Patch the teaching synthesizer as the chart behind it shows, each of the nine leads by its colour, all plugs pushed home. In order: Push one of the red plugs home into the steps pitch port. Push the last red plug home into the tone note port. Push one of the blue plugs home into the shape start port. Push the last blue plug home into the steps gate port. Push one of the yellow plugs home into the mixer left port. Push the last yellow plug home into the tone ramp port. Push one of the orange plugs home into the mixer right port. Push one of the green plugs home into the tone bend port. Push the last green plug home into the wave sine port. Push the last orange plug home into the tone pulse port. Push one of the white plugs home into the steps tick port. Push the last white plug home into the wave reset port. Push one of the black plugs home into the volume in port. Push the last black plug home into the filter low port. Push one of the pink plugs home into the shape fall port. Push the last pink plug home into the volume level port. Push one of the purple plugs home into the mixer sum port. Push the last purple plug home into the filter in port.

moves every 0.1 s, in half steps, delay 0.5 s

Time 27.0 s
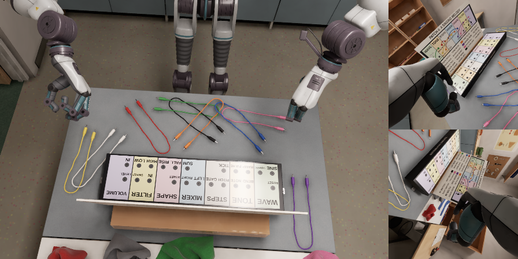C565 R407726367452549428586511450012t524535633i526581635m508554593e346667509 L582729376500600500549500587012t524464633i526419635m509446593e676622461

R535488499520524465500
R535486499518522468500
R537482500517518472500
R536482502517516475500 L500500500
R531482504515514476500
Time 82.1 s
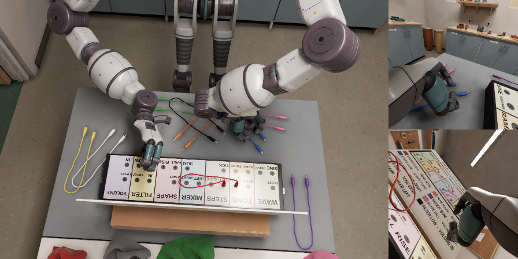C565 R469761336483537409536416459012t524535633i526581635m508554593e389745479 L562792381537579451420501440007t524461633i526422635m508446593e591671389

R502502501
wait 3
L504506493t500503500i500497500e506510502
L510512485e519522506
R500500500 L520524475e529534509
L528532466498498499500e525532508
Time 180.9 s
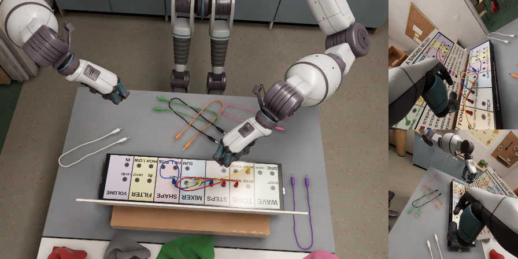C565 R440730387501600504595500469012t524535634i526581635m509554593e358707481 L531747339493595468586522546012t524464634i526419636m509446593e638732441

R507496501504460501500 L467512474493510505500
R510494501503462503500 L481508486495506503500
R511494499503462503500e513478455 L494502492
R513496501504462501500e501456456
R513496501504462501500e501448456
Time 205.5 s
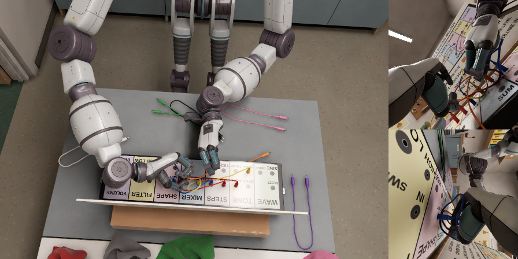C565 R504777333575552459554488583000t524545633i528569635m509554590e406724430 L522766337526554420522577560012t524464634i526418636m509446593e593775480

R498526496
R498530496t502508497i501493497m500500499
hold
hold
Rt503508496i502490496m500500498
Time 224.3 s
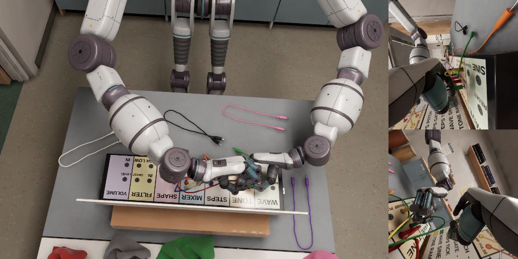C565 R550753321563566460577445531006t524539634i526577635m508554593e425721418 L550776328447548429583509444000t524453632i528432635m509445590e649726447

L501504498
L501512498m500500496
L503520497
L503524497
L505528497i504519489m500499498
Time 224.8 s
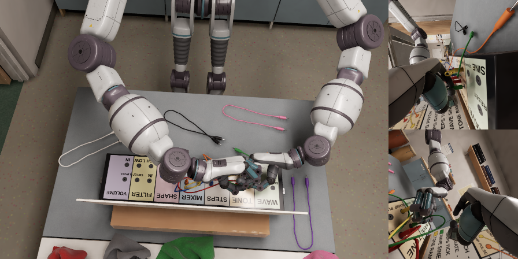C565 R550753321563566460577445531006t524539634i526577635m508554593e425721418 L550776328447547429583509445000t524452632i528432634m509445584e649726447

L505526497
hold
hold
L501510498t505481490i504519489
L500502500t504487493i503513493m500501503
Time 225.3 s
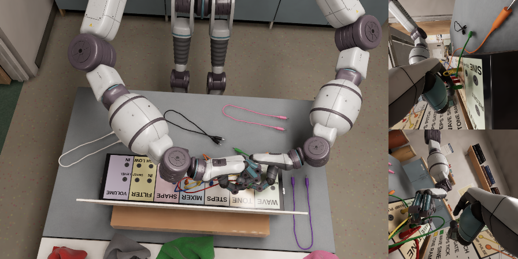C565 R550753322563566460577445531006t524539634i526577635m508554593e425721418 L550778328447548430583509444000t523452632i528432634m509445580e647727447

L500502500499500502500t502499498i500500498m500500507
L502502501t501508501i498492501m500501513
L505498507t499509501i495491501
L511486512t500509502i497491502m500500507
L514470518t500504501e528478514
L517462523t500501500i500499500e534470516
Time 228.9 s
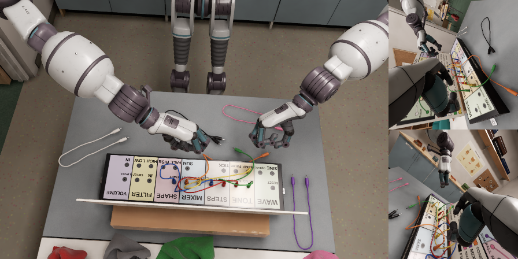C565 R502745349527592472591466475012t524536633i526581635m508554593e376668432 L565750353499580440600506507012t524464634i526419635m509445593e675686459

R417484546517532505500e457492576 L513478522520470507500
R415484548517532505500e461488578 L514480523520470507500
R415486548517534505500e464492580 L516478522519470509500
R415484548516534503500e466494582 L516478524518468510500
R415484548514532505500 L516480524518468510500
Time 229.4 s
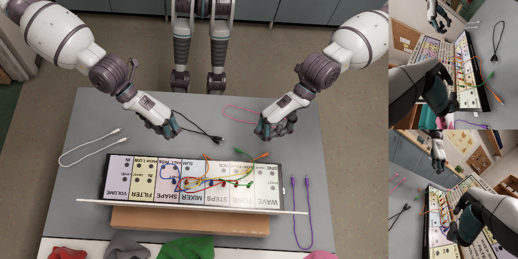C565 R480741362513597479582477447012t524536633i526581635m508554593e362661450 L569745360511590457594505535012t524464634i526419635m509445593e676685461

R415488548514532505500 L516482524518470510500
R425484540512530505500 L516474522516470512500
R437490535512526505500 L517480523515470513500
R453494526509518505500 L517484523514472515500
R473494516506510502500 L517484520512474513500
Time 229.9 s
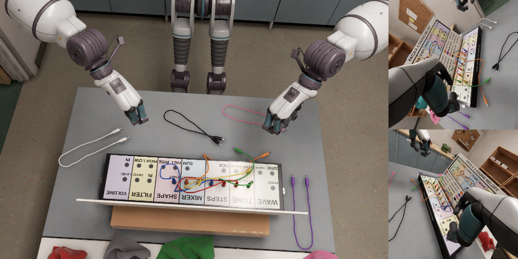C565 R454737376505599491559490420012t524536633i526581635m508554593e349660476 L573739368512597479578504563012t524464634i526419635m509445593e679682464

R488496508504506501500 L512488516511480509500
L508492509506486505500
L503496503503492503500
R498502499
hold
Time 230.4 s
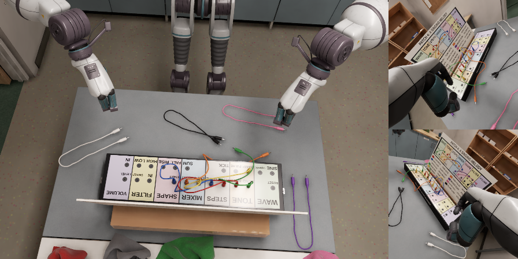C565 R437734386501600499540498408012t524536633i526581635m508554593e345660491 L577734375503600495558502582012t524464634i526419635m509445593e682677470

hold
hold
L496508499499502502500
L490518496497504503500
L481534494497506503500e495510490
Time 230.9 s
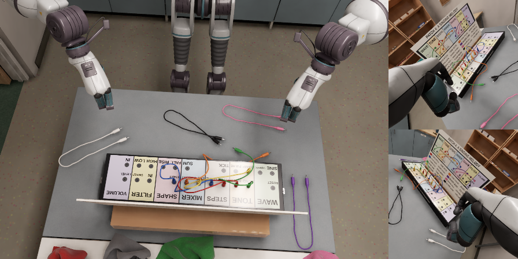C565 R436734386500600500538500408012t524536633i526581635m508554593e345660491 L579732377500600500550500587012t524464634i526419635m509445593e682676471

L471548491495510503500e490518484
L462566485493514505500e486532477
L455580484492516506500e483544474
L451584483491518508500e478548473
L449582482491518508500
L452582482491516508500
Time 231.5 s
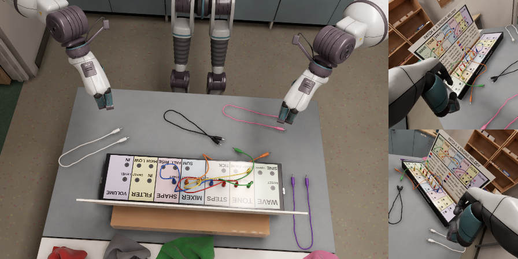C565 R436733386500600500538500408012t524536633i526581635m508554593e345660491 L576737376498600498553503585012t524464634i526419635m509445593e681678469

L452584485491516508500
L458574487492514506500
L465558488492512506500
L475540492495508506500
L487524494497506503500
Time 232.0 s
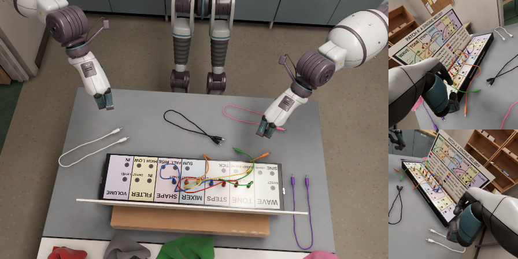C565 R436733386500600500538500408012t524536633i526581635m508554593e345660491 L563757371492599492565512575012t524464634i526419635m509445593e675691462

L494510498
hold
R500500500
hold
L500502500
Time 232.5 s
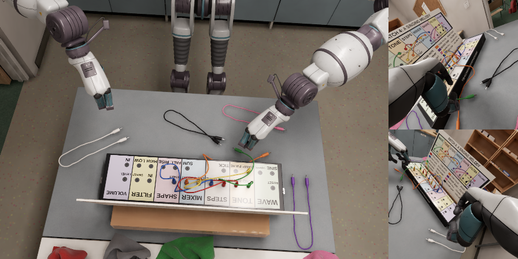C565 R436734386500600500538500408012t524536633i526581635m508554593e345660491 L554772367486598487571519567012t524464634i526419635m509445593e671700458

L496510502
L492522503
L486540507502500501500
L481552510
L478560510502500501500e484532494
L479558508500500503500
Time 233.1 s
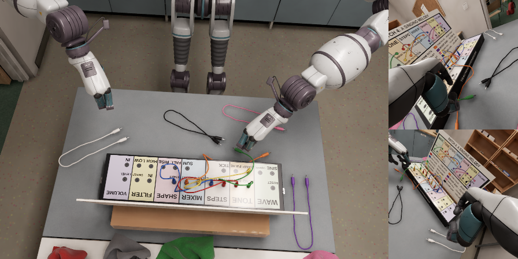C565 R436733386500600500538500408012t524536633i526581635m508554593e345660491 L553774367485598487572520566012t524464634i526419635m509445593e670701457

L486556504
L494550498502500501500
L498538493
L502528491
L504522493
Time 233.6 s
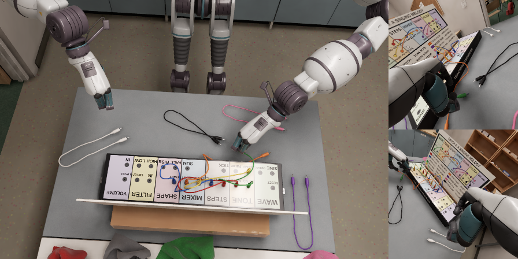C565 R436734386500600500538500408012t524536633i526581635m508554593e345660491 L549786369484598488572520566012t524464634i526419635m509445593e666708456

L504516495
L501510498
hold
hold
hold
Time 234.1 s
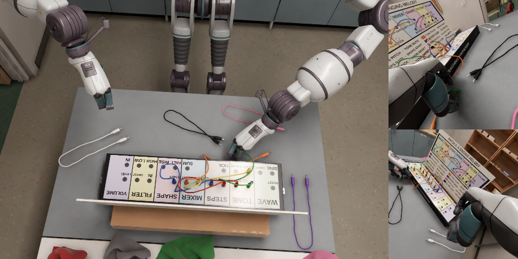C565 R436733386500600500538500408012t524536633i526581635m508554593e345660491 L547796368483598489572520566012t524464634i526419635m509445593e663712455

Lt500497499i500503500
Lt500495500i500505501
Lt500496500i500505500
Li501505500
Lt500498500i501505500
Lt500498500i501505500
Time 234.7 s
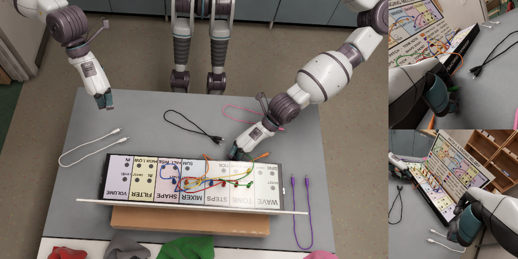C565 R436733386500600500538500408012t524536633i526581635m508554593e345660491 L548799367483598489572520566012t524464634i526419635m509445593e663713455

Lt500497500i500505500
Lt500496500i500505500
Lt500499499i500501499m500500499
Lt501497498i501503498m500500497
Lt501495497i501505497m500501496
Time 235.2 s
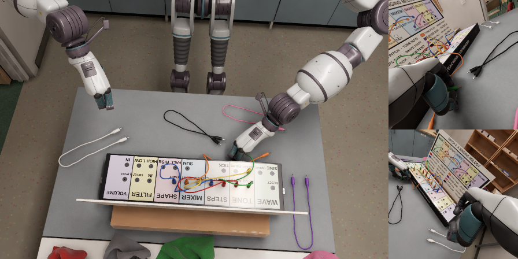C565 R436733386500600500538500408012t524536633i526581635m508554593e345660491 L548799367483598489572520566003t524459633i527427636m509445593e663713455

Li501505497m500500496
Lt501494498i501506497m500500496
Lm500500496
Lm500500496
Lm500500496
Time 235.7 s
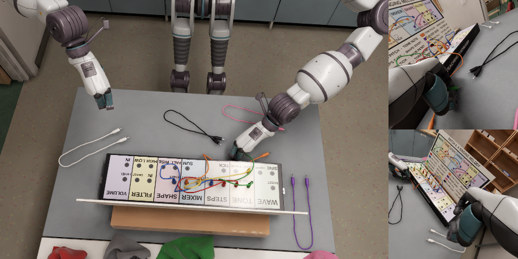C565 R436733386500600500538500408012t524536633i526581635m508554593e345660491 L548799367483598489572520566000t524458633i527430635m509446590e663713455

hold
Lm500500496
hold
hold
Lm500499498
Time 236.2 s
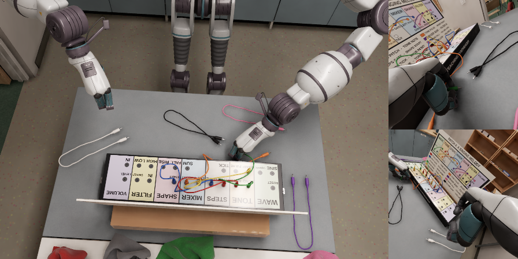C565 R436733386500600500538500408012t524536633i526581635m508554593e345660491 L548799367483598489572520566000t524457633i527430635m509445584e663713455

hold
L500498500
L499494502
L497490503
L498488506
L498486506
L498484506
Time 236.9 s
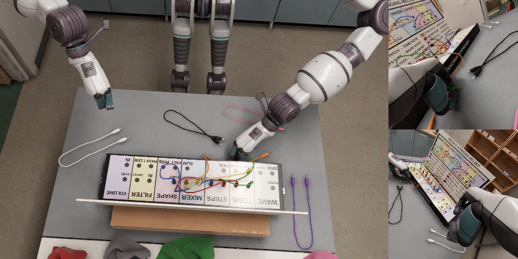C565 R436733386500600500538500408012t524536633i526581635m508554593e345660491 L548799367483598489572520566000t524457633i527430635m509444579e663713455

L498478506
L496466510
L494460513
L495466512
L496480510
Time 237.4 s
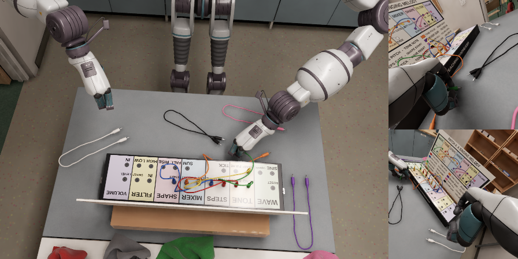C565 R436733386500600500538500408012t524536633i526581635m508554593e345660491 L547796368483598489572520566000t524457633i527430635m509444579e663713455

hold
L500498500
hold
hold
hold
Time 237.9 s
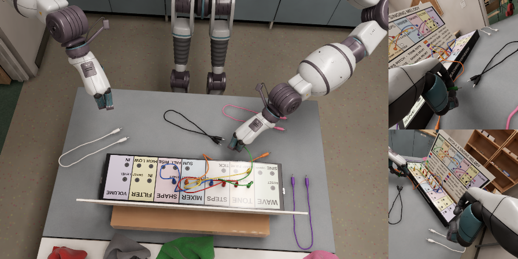C565 R436733386500600500538500408012t524536633i526581635m508554593e345660491 L546788371483598489572520566000t524457633i527430635m509444579e665710457

hold
R508502497497500500500 L503498500497502497500
R519506493494500498500 L504494498494506495500t501491496i501508496
R537514485490500494500 L508490497492512491500i501509496
R555520477484498491500 L514486493489516488500i502509496
R572526470480498490500e514514448 L518482489486516485500t502491496
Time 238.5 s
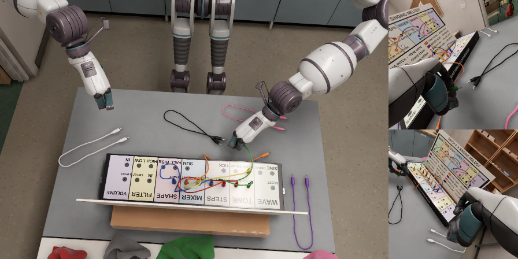C565 R436733386500600500538500408012t524536633i526581635m508554593e345660491 L546787372483598489572520566000t524457633i527430635m509444579e666709457

R586530466477498487500e517522438 L519478485482514484500
R594534466472498486500e521534431 L520474480477512480500
R597536465472498486500 L523476477476510479500
R598534464472498486500 L525472471473508479500
R597532463469498486500 L528468466470506479500
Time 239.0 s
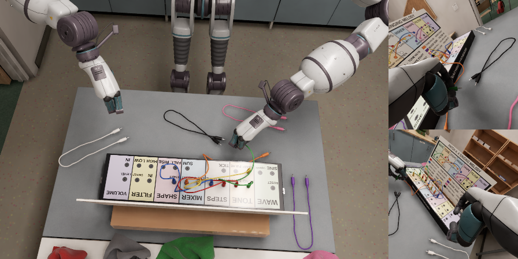C565 R446737382505599491539490408012t524535633i526581635m508554593e346661486 L549785370489598483579519558000t524457633i527431635m509444579e667707456

R595536464469498486500 L528472468469506478500
R594536463469498486500e549596444 L528472468468506479500
R595536461469498486500e555598447 L529472467468506479500
R598536461471498485500e561604452 L529472464468504479500
R597540463471498485500e568610459 L528474466466504481500
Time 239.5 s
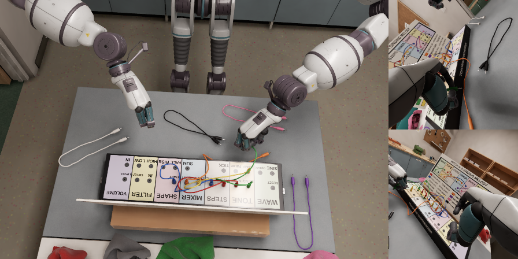C565 R474746371518593467537462415012t524535633i526581635m508554593e355676464 L556777362506591460588515546000t524457633i528431635m509444579e669703457

R595538461469500486500e573610466 L528474466466506481500
R595538461471500488500e580610472 L530472465465506480500
R597538463471498488500e586608477 L532474467465506482500
R595538461469498486500e592602480 L529476470466504484500
R594538463472500486500e594594481 L527484473471500485500
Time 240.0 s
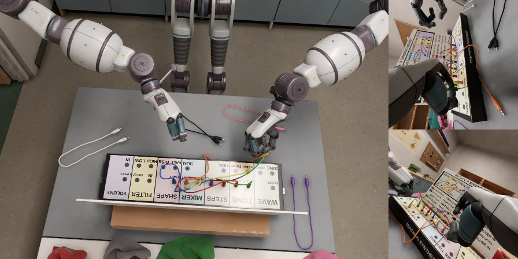C565 R499754360530578446532438428012t524535633i526581635m508554593e370701450 L564769352519573434592510538000t524457633i528431635m509444579e670704460

R582534468475500489500e588576484 L518500479475500489500
R566528473478500491500e574558488 L513520485481500491500
R547516480484500494500 L507544492488500495500
R528512490491500495500 L503564497e482542508
R512506495 L501556498e485534508
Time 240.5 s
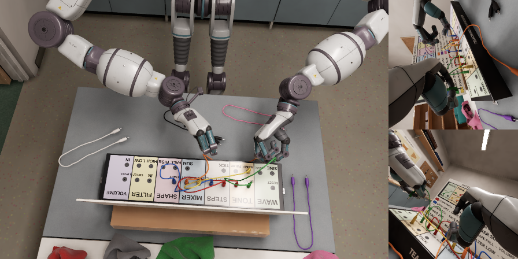C565 R523762350538561430526421445012t524535633i526581635m508554593e388722445 L571761343525549417595506532000t524457633i528431635m509444579e671706464

L499538502498500499500e489524506
L500518500e493512505
Le497504500
L500500500
hold
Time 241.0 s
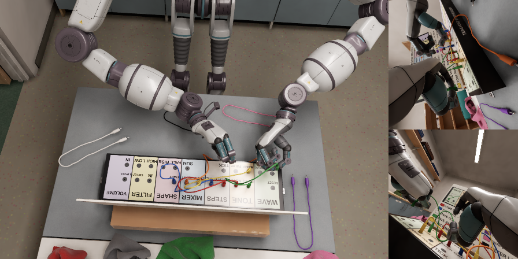C565 R536767344542548423520412456012t524535633i526581635m508554593e405737442 L574772340527538412595504531000t524457633i528431635m509444579e667717468

hold
hold
hold
R498498499
hold
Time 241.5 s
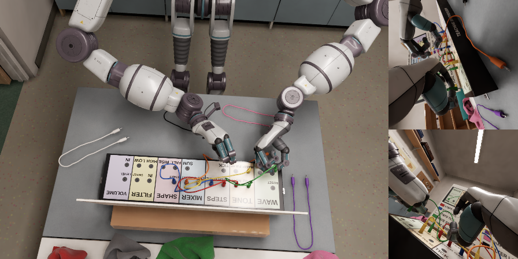C565 R536767344542548423520412456012t524535633i526581635m508554593e405736441 L574774340528538412595504531000t524457633i528431635m509444579e666718468

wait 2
L500500500503500503500
L500502500505500507500
L500504497508500509500
L501506498509500511500
L501504498511500512500
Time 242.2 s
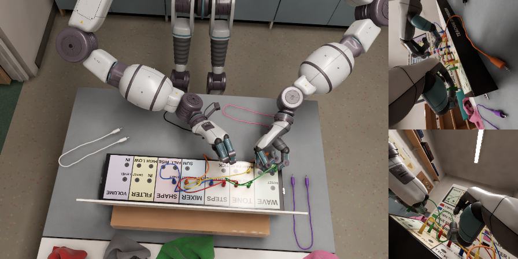C565 R536767344542548423520412457012t524535633i526581635m508554593e405736441 L574774340528538412595504531000t524457633i528431635m509444579e666718468

L500508500511500509500
L500512500508500507500
L500516500
L500514500
L500512500t503491497i501509495
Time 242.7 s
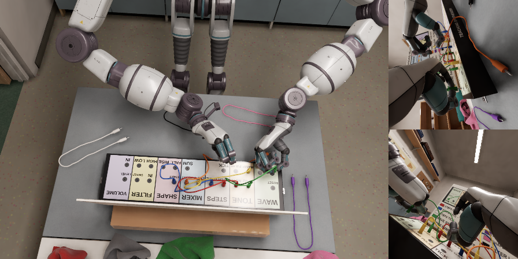C565 R536767344542548423520412457012t524535633i526581635m508554593e405736441 L574775340525545414594509532000t524457633i528431635m509444579e666717468

hold
hold
hold
L502504501t503488494i502512493
R500500500 L503506503t503487494
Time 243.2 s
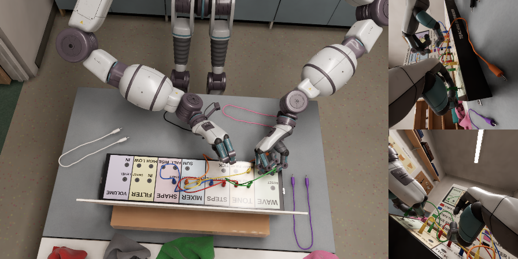C565 R536767344542548423520412457012t524535633i526581635m508554593e405736441 L574779340523549416594511532000t524457633i528431635m509444579e666718467

L503510503t503486494i502513493
L503512500i503513493
hold
hold
Li501514492
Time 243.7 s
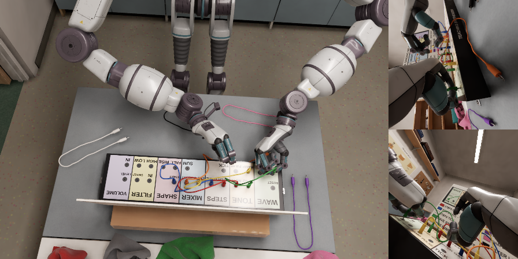C565 R536767344542548423520412457012t524535633i526581635m508554593e405736441 L574779340523549416594511532000t524456633i527431635m509444579e666718468

hold
Lt502491496i497512493
L503504503t501497499i494505497
L503498500t501501500i497500500
L500490497i502499500
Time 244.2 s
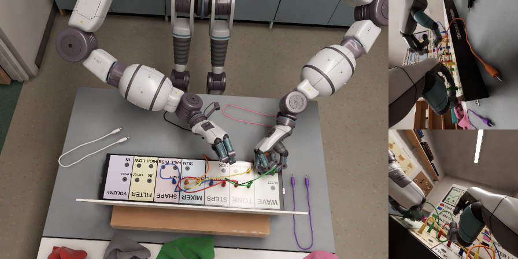C565 R536767344542548423520412456012t524535633i526581635m508554593e405736442 L574780340523549416594512532000t525455633i532431636m509444579e666719468

L500484494t501500500
L500480494t501501499i501499499
L501480496t500503499i500497499
L501488498t500504499i500496499
Lt500502500i499496500m500501502
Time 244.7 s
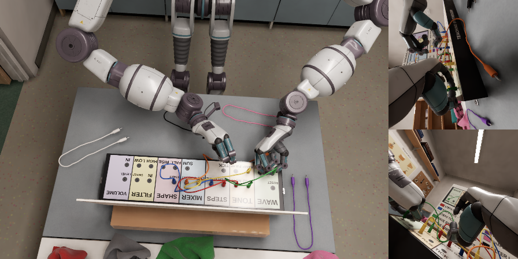C565 R536767344542548423520412457012t524535633i526581635m508554593e405736441 L575780340523550416594511533000t523457633i530429637m509444579e666719468

Lt500500501i498498501m500501507
Lt500499501i498499500m500502509
Lt500497501i496502500m499500511
Lt500494500i498505499
Li499505500
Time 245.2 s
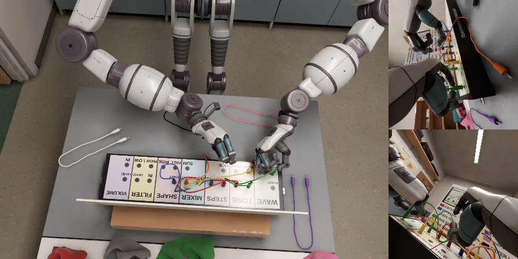C565 R536767344542548423520412457012t524535633i526581635m508554593e405736441 L574776339523549416594511532006t524461632i531425635m509445579e667716467

Lt500496500i500505500
Lt500497500i500505500
Lt500499499i500503499
Lt501492495i502509495m501500497
Lt502486492i503513492m501500496
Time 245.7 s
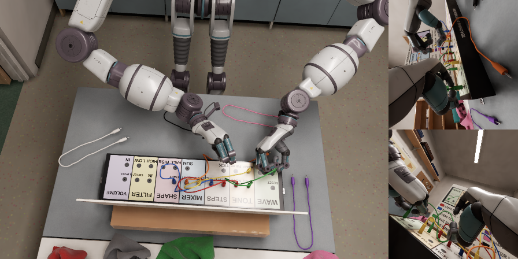C565 R536767344542548423520412457012t524535633i526581635m508554593e405736441 L574776339523549416594511532000t524455633i527428635m508446592e667716467

Lt502484492i503515491m500500496
Lm500500496
Lt502484492i502516491m500500496
L503502500t503482490i503518489m500500496
L503506500t503481489i503519488m500500496
